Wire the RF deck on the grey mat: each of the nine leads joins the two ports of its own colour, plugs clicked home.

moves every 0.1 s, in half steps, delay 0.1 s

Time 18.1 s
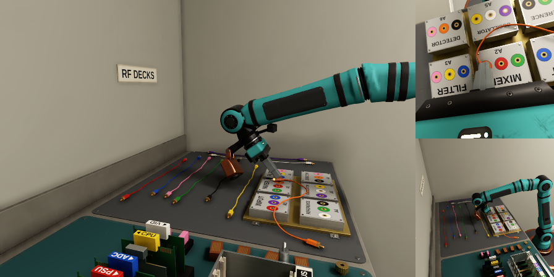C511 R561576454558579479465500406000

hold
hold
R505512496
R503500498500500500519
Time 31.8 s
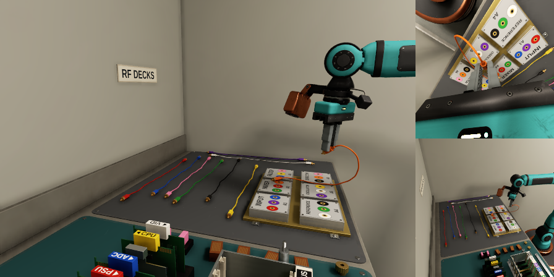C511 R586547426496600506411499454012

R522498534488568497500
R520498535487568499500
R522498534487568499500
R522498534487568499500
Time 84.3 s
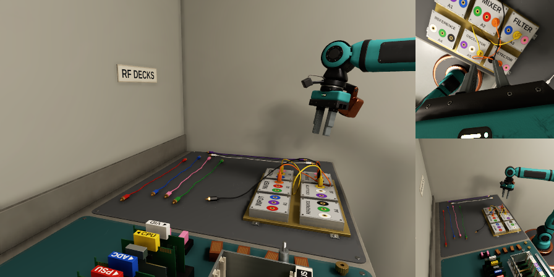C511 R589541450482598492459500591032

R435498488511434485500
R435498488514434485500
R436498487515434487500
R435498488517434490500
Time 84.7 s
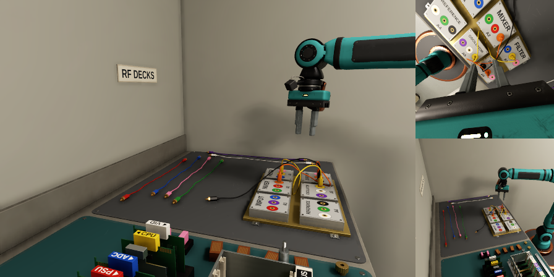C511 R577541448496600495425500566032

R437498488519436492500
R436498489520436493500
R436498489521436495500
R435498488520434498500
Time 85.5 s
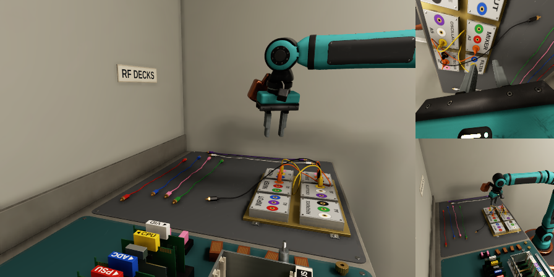C511 R552541445497598521401500486032

R435496488519436509500
R434496491520434510500
R435496488518434514500
R436498489516434516500
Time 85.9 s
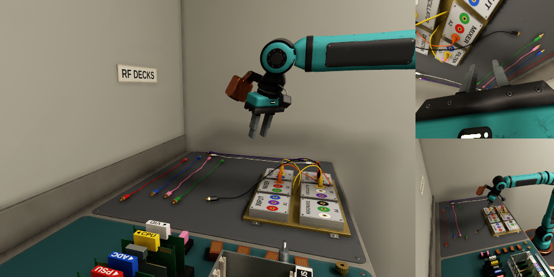C511 R537540443480593529419501441032

R436498489514436517500
R436500489514436519500
R436510489511436522500
R440526489508434521500
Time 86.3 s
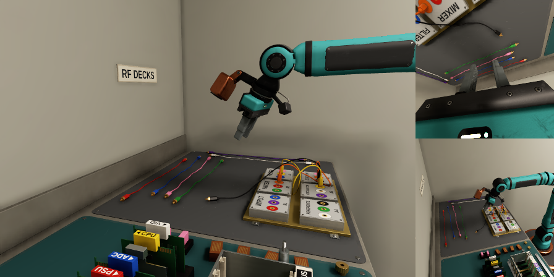C511 R526541441461589526446501416032

R444556491506434523500
R450582492505436524500
R455606493502438523500
R461616494500440520500
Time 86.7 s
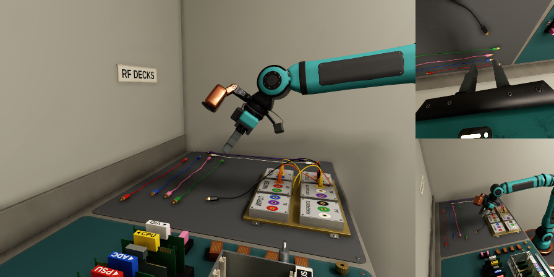C511 R516552439442581509486501401032

R469606495497452517500
R478584496498466514500
R489550498499482508500
R497520500
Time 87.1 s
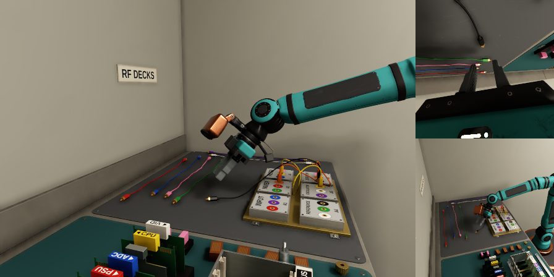C511 R509572438434575490516500401032

hold
hold
hold
R492550496
R484594494499500498500
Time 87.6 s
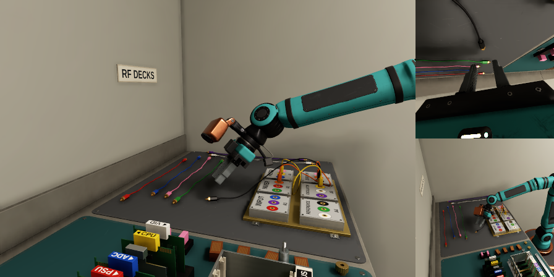C511 R509573438434574489516500401032

R485592496
R494548499500500500468
hold
hold
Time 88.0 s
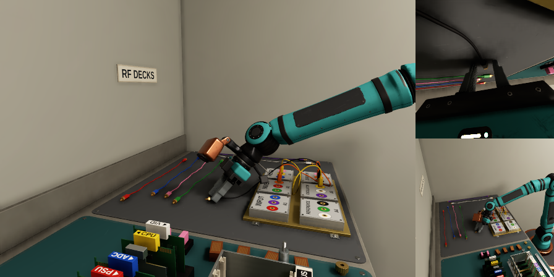C511 R507587438434575489516500401022

R502498499
hold
hold
R505468496500494497500
R513432493501486492500
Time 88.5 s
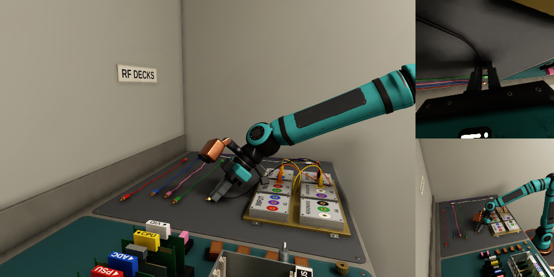C511 R507587438435575489516500401012

R528394487504470485500
R543376481506456481500
R555370478508446477500
R565376473511440475500
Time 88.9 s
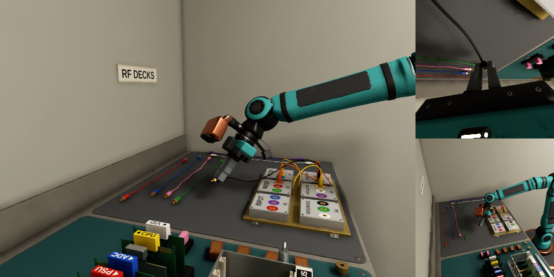C511 R512568435445581479536500407012

R571392471516438474500
R572414470517436476500
R575442468520436476500
R577468467522434479500
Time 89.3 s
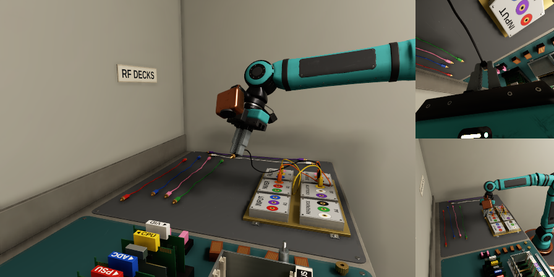C511 R525549430469590471570501428012

R577486467524436482500
R578494468526436484500
R578498468527436486500
R580498467529436489500
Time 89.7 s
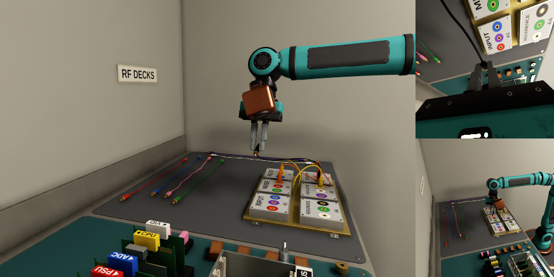C511 R539547424490597478593501462012

R579498466530436493500
R577498467530436498500
R577498470530436501500
R577498470530436503500
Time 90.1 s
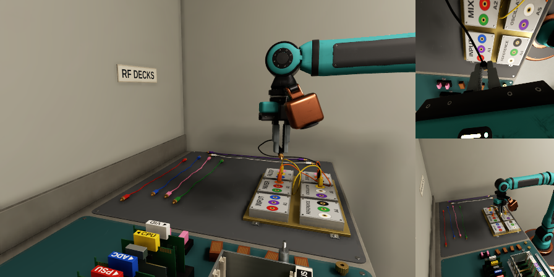C511 R555547417499600498600501509012

R577500470529438506500
R578504468529438509500
R584516467527438513500
R588530464525440514500
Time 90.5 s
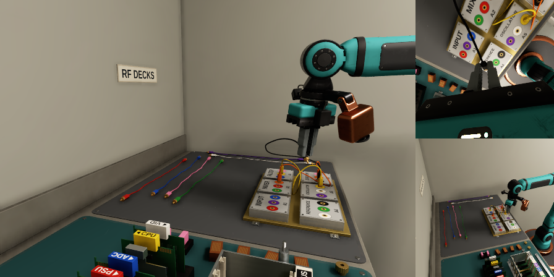C511 R567548412493599513590500544012

R580542467521448515500
R565546473515460511500
R539534482507476507500
hold
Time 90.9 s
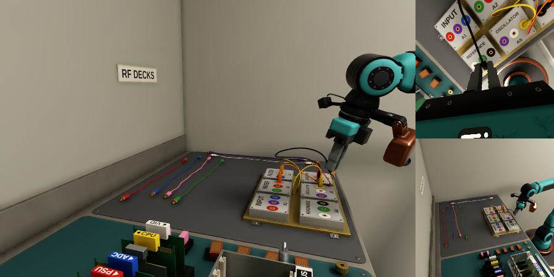C511 R581555407479595522572500570012

R505502496
hold
hold
hold
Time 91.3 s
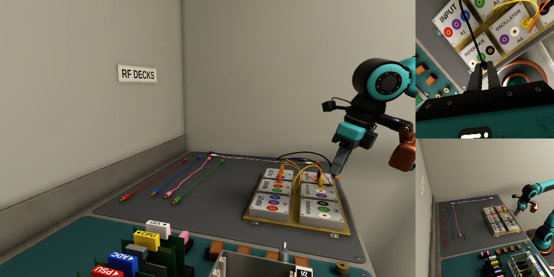C511 R582557406478595521570500571012

hold
R499498508514500512500
R496500518525500524500
R497502527537500535500
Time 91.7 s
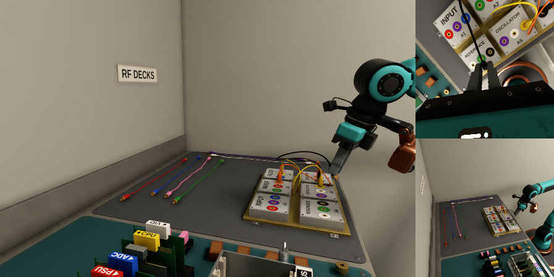C511 R582557407475593526570500571012

R497502530541500540500
R495510528542500541500
R494522526540498538500
R496550515526498526500
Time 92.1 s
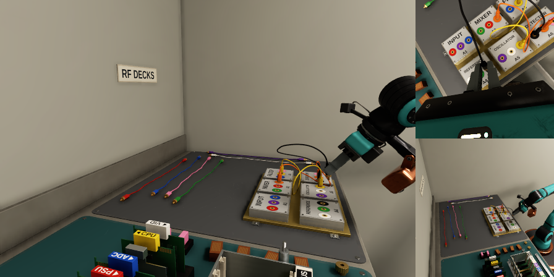C511 R581558412454575548571498571012

R499574506512498513500
R500574500
R500556500
R502538499
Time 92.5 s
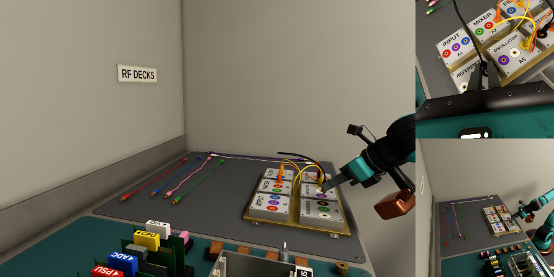C511 R580571414448566553570499571012

R502526499
R500522500
R498520501
R498522504
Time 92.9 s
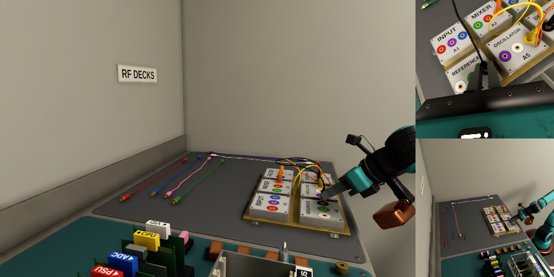C511 R580576414447566553570499571012

R498524504
R498524504
hold
hold
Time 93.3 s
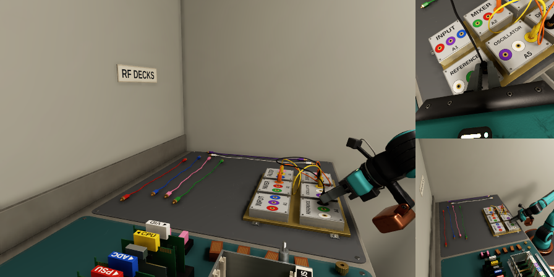C511 R580577414446565553570499571012

hold
hold
R500506503
R501498502
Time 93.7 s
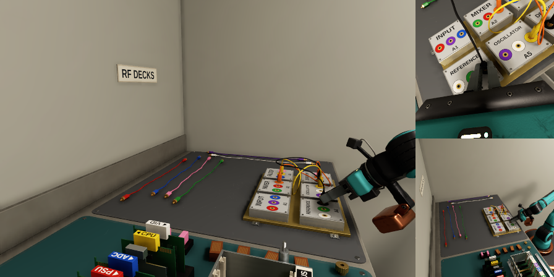C511 R580577414447565553570499571012

R503496500
hold
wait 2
R503496500502502499510
R503496500502502499509
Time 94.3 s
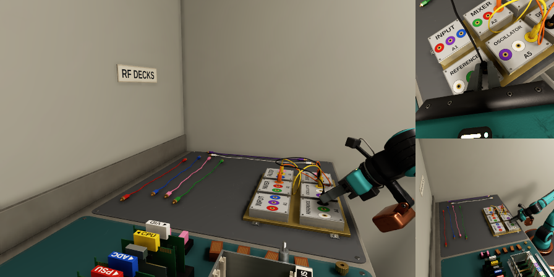C511 R580577414447567553570499571012

hold
R500496500500500500500
hold
hold
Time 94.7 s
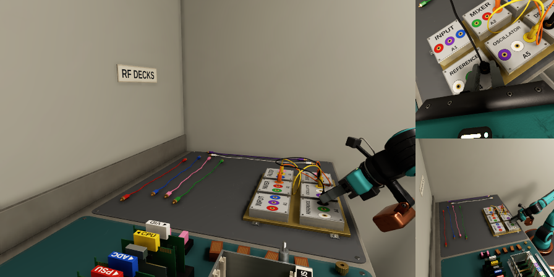C511 R580577414448566554571498571021

hold
hold
hold
R499500498
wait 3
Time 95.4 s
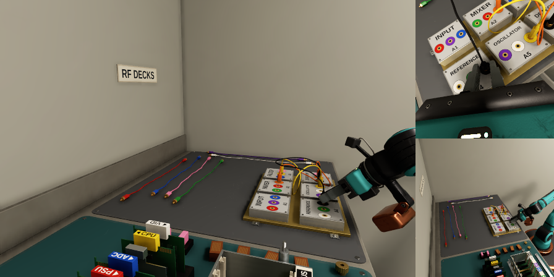C511 R580577414448566554571498571021

R515478487
R530458473499500498500
R551448454494500495500
R558448446488500487500
R549426455477500475500
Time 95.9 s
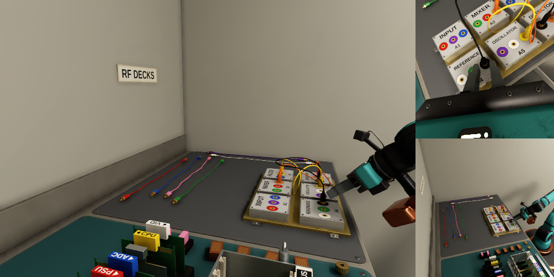C511 R585571410449568553571498571021

R525400472467500465511
R485386493467506467500
R447392511474512474500
R414414525478520479500
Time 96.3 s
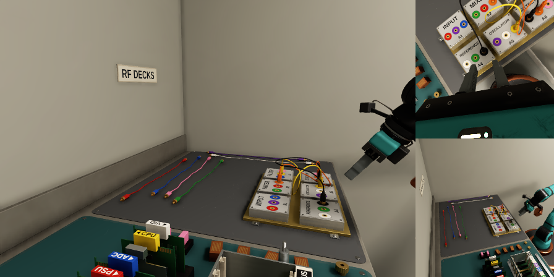C511 R590555404463584540571498571032

R393438533478524479500
R382462538472528478500
R378480539468532476500
R376490540464536477500
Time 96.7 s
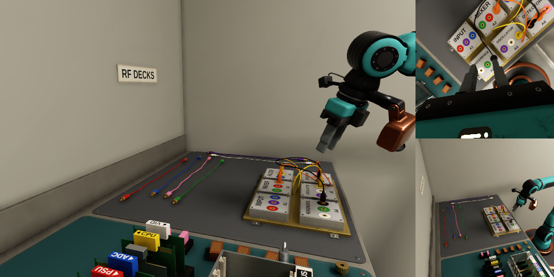C511 R573542409480593530580498560032

R376496540461538476500
R376500540458538479500
R376500540456538483500
R374500541455538485500
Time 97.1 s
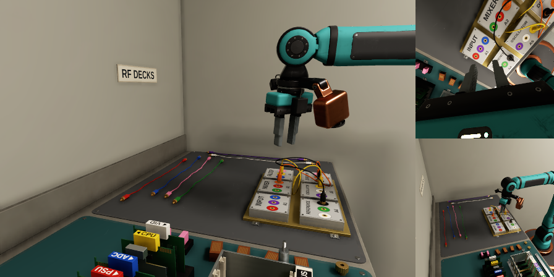C511 R547541417501600504593498538032

R374500541455540488500
R373502542451540491500
R373500542451540493500
R370500542449540497500
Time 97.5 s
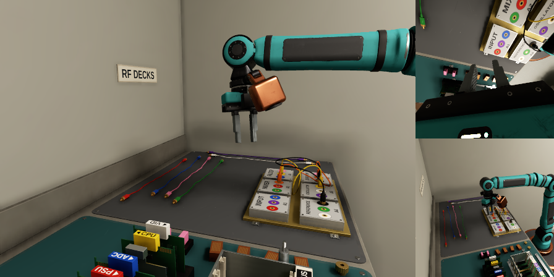C511 R526541423505597477599499517032

R370502542448540500500
R370514542449540505500
R376532540450540506500
R396564533457536509500
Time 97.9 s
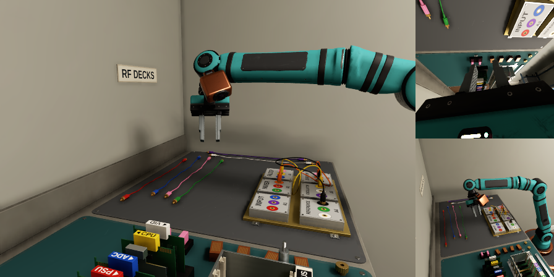C511 R502541431497585447600499492032

R418592527463532510500
R440614519470526509500
R453620517476522508500
R467606512483516507500
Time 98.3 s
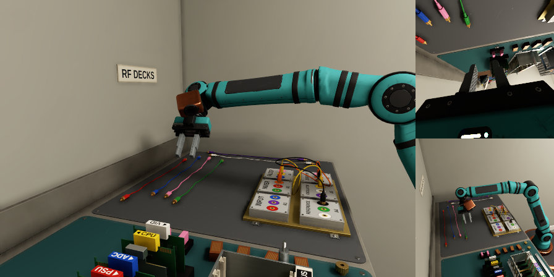C511 R485556436480569430596500472032

R479580508489512505500
R492544503
hold
hold
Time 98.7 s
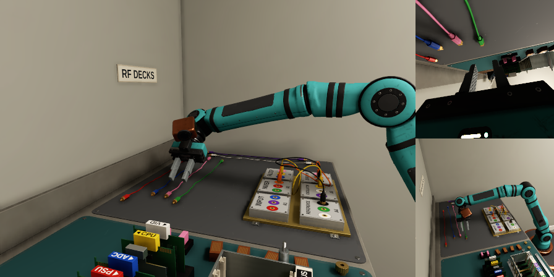C511 R480573438472561426593500465032

R502498499500500500500
R500498500
R500506497
R497544490
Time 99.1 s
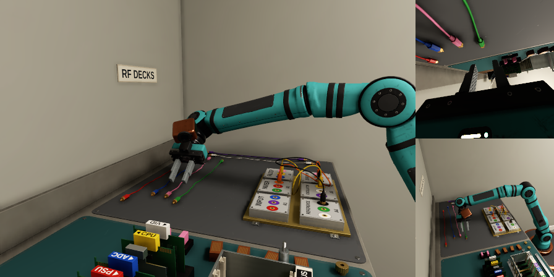C511 R480573438472561426593500464032

R495584479
R494580482
R499544488500500500468
R502510496
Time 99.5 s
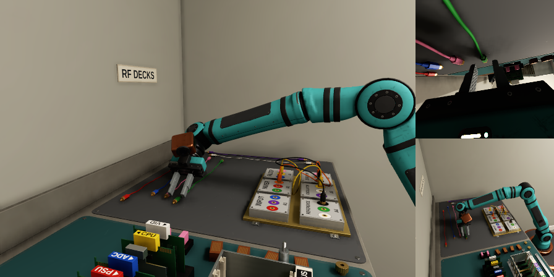C511 R479585436472561426593500464032

hold
hold
hold
hold
R507470500504504499500
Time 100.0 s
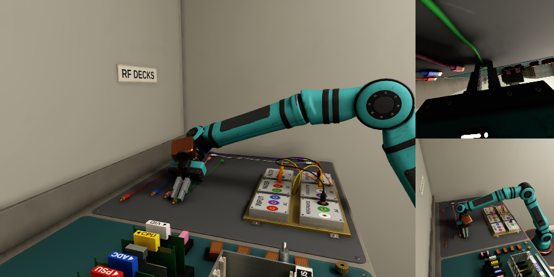C511 R480587435472561426593500464012

R514436499509508496500
R530400501517516493500
R546384502526524489500
R562378504533530484500
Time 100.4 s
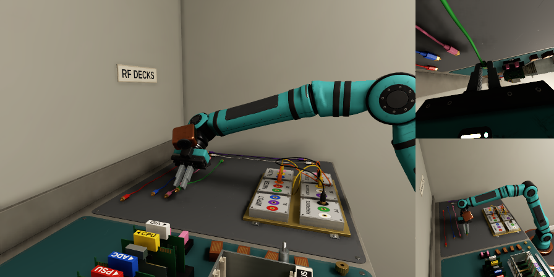C511 R483575436470567433591499458012

R575384505538534480500
R583404507539538475500
R589426507541542471500
R592454508540542466500
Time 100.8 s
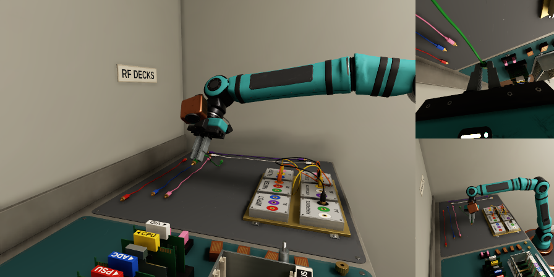C511 R497555437468585458579499438012

R595476508538542463500
R597492509535542460500
R599498508531542458500
R598498506530542456500
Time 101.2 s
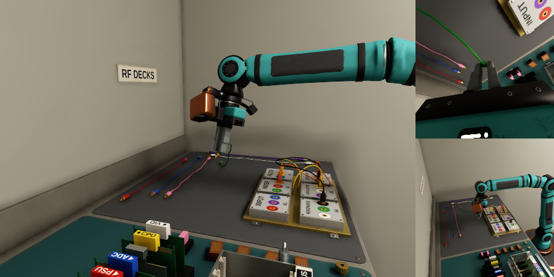C511 R514551438482597487558499419012

R601502506526542454500
R605508506522544452500
R611516507518542450500
R605526506513536456500
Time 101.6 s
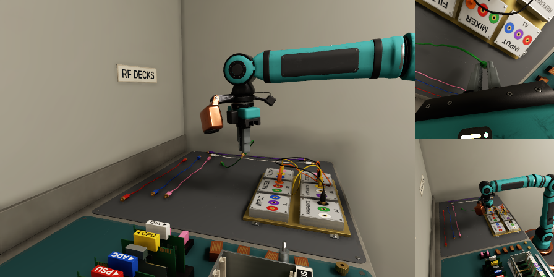C511 R533551440510599504533500406012

R590530505509528464500
R558522502504516478500
hold
hold
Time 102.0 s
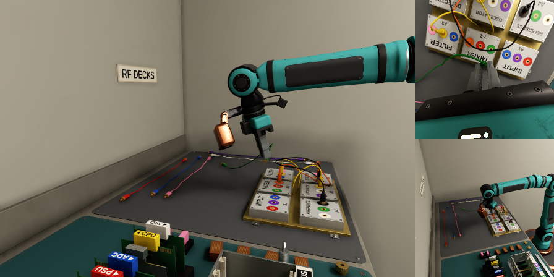C511 R547556441530595506518500402012

hold
hold
R518504494503500483500
R535510490507500465500
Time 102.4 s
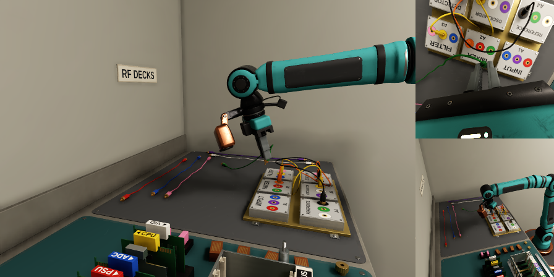C511 R548556440533594506518500402012

R546520489509500451500
R548530488510502449500
R536556492508502463500
R518576494
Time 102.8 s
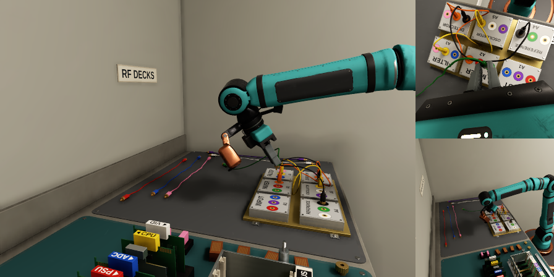C511 R556563438559580511517500401012

R506572498
R502556499
R502534499
R502520499
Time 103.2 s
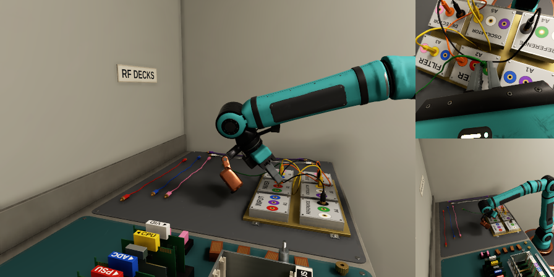C511 R557575438561579511517500401012

R502510499
R502508499
hold
hold
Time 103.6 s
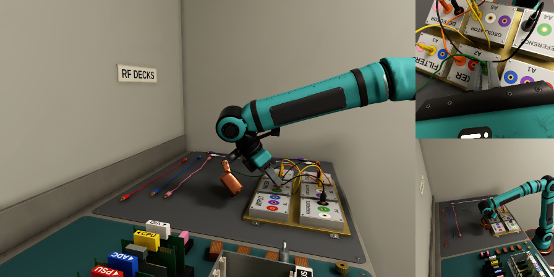C511 R557575438561578511517501401012

R503504500
R500500500
R491498501
R480498500
R473498500
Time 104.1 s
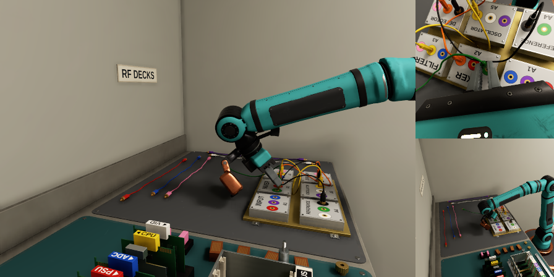C511 R556575438561579511517500401012

R474498499
R483498500
R494498499
R508498497
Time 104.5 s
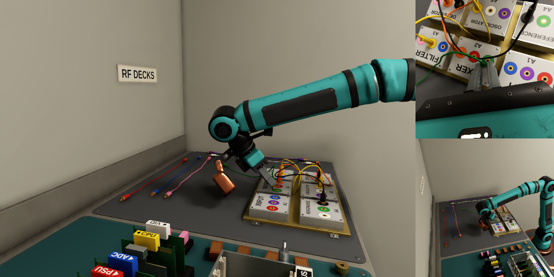C511 R551575438561579511517500401012

R518498494
R521496492
R521496492
hold
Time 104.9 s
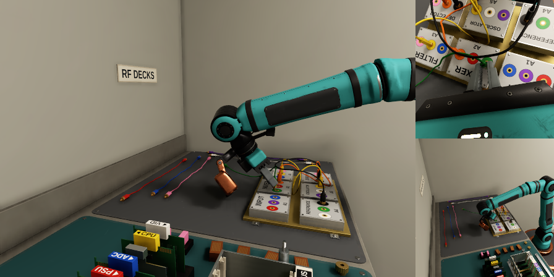C511 R553575437560579511517500401012

R508498497
hold
hold
hold
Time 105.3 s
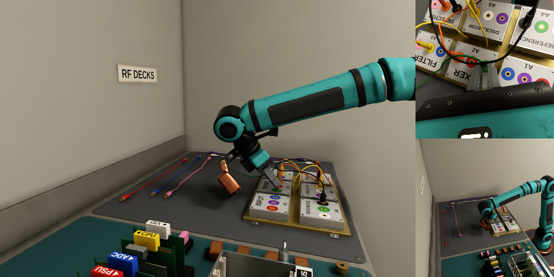C511 R555575437560579511517500401012

hold
R503496500
hold
hold
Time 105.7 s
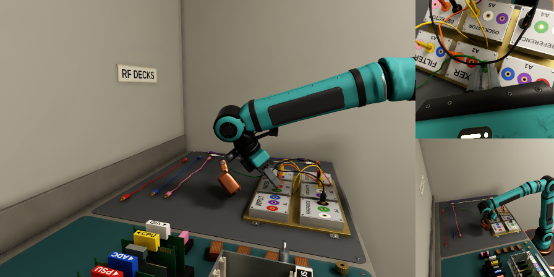C511 R555575437560579511517500401012

hold
R494498499
R484500502498500501500
R474500504
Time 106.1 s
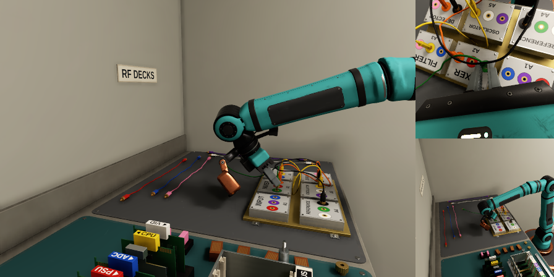C511 R554575437560579511517500401012

R467500506
R476498505
R491498501
R513496498
